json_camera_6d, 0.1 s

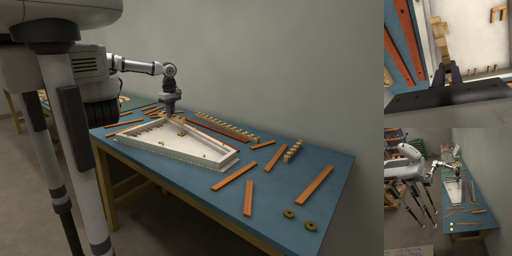R -107 -66 1110, 1 92 39, -67 30 -68, 14. Base. Camera 468, -1 -92 -39
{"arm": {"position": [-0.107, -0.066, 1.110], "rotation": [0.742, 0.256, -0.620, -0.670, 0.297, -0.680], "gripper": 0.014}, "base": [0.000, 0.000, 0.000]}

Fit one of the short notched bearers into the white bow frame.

{"arm": {"position": [-0.118, -0.052, 1.123], "rotation": [0.751, 0.253, -0.610, -0.660, 0.300, -0.688], "gripper": 0.000}, "base": [0.000, 0.000, 0.000]}
